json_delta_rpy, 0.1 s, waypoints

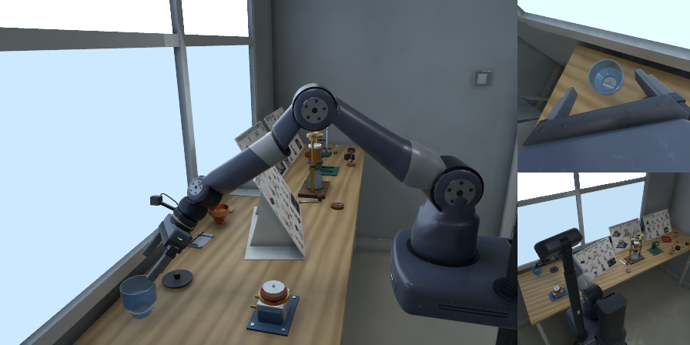R 755 202 918, 55 41 -73, 60 -80 0, 110. Base. Camera 242 930 1420, 28 -91 -31, -96 -28 -4

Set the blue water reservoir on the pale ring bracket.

{"arm": {"position": {"x": 16.4, "y": 12.0, "z": -38.2}, "rotation": {"roll": -0.2, "pitch": 0.0, "yaw": 0.7}}, "base": {"forward": 0.2, "left": -0.6, "turn_left": 0.0}}
